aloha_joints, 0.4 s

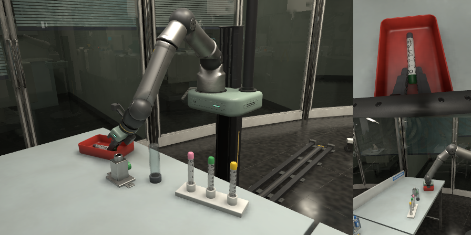R joints -21 60 -11 90 -50 41 -52, 635 -3 21, 20 -61 -77, -95 -32 0, 15. Torso joints 585. Camera 1100 844 425, -66 -69 -29, -72 70 -3
[-0.374, 1.040, -0.196, 1.562, -0.875, 0.719, -0.900, 0.14, 0.585]

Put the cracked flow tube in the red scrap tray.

[-0.374, 1.040, -0.196, 1.562, -0.875, 0.719, -0.900, 0.37, 0.585]
